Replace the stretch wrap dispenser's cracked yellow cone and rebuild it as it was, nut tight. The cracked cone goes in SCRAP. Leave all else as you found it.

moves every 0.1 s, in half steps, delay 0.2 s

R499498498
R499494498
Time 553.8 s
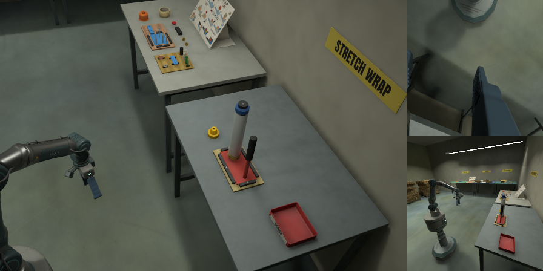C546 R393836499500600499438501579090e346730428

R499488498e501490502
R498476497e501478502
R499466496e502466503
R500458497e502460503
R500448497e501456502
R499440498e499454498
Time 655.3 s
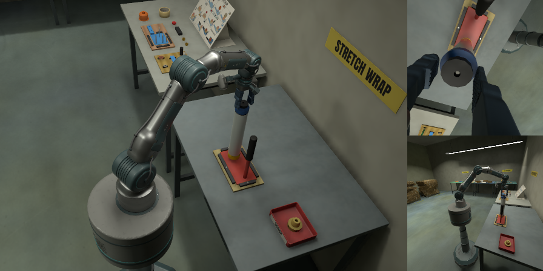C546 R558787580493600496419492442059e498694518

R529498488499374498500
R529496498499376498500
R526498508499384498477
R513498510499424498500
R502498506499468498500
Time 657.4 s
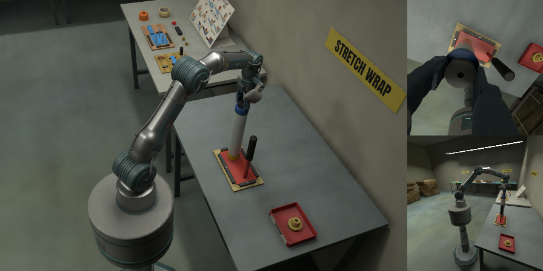C546 R567787579504600492547491412046e499695518

R472494496501620502500
R471494502501626502500
R473494508501626502500
R474494512501626502500
R478492517501626502500
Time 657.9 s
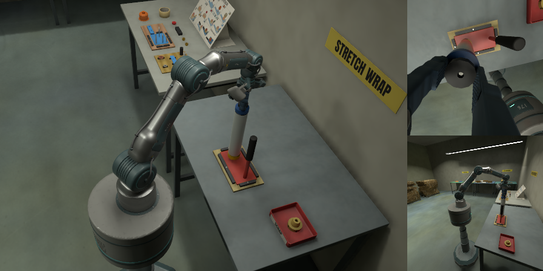C546 R562787579498600491473491404046e498695518

R483492520501624502500
R490492523501624502500
R495492524503626500500
R501492524503626500500
R507492522503626500500
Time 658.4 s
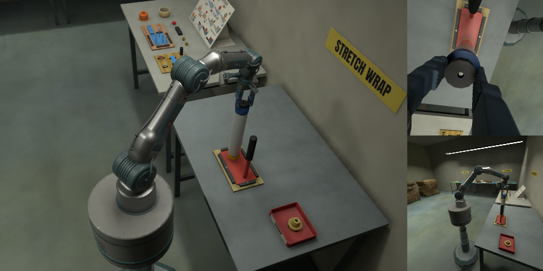C546 R558787583492600497402492481046e498695519

R512492519503626500500
R516492515503626500500
R520492510503626500500
R522492506503626500500
R523492500503626500500
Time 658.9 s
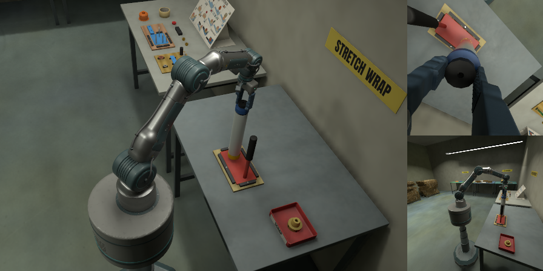C546 R560787589495600506439492579046e499695519

R524492495503626500500
R523492488503626500500
R521494484502626499500
R517494480502626499500
R512494476502626499500
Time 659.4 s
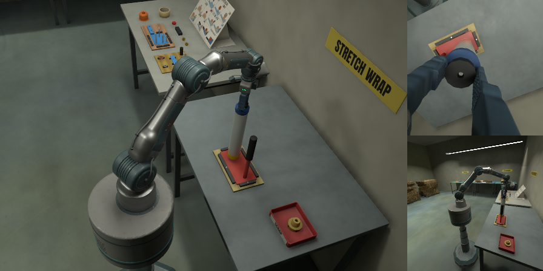C546 R567787590504600507553492584046e499696519

R508494471502626499500
R504494469500626500500
R497494470500626500500
R494494472500618500510
R494494479500576500500
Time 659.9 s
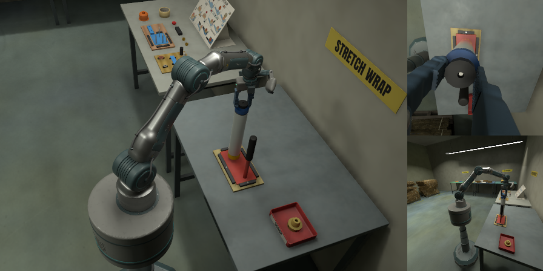C546 R570787584508600500599492490046e499695518

R499494488500532500512
R499498496
R500500500498490501500
R506500508498448501500
R512498519500404500500
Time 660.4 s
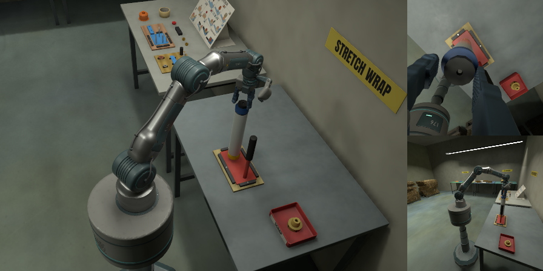C546 R569786581508600496585491447060e499695518

R508498524500380497500
R500496527500376497500
R489496528502374499500
R483496528502374499500
R477498522502374499500
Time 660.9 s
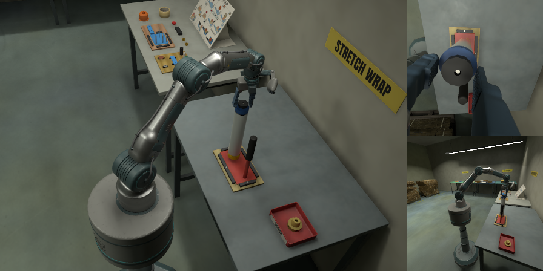C546 R571787586508600501597491521060e500696519

R472498516502374499500
R469496508500374500500
R467496502500374500500
R468496497502374499500
R467498490502374499500
